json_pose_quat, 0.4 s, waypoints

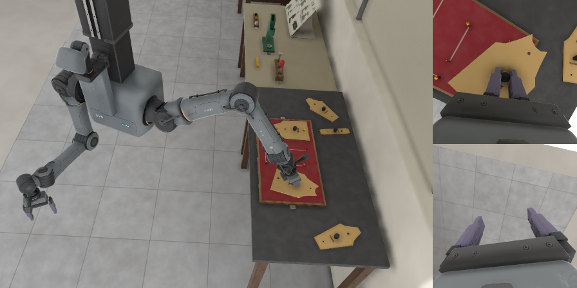R 446 -241 733, 12 15 -98, 68 -74 -3, 94. L -92 818 923, -29 34 -89, 76 65 0, 21. Base. Camera 938 766 2315, -60 -20 -77, -38 92 5
{"right": {"position": [0.446, -0.241, 0.733], "rotation": [0.047, -0.928, -0.360, -0.084], "gripper": 0.094}, "left": {"position": [-0.092, 0.818, 0.923], "rotation": [0.209, -0.410, -0.883, -0.095], "gripper": 0.021}, "base": [0.000, 0.000, 0.000]}

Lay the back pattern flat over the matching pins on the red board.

{"right": {"position": [0.445, -0.240, 0.732]}, "left": {"position": [-0.126, 0.827, 0.892], "rotation": [0.223, -0.283, -0.930, -0.066], "gripper": 0.000}}
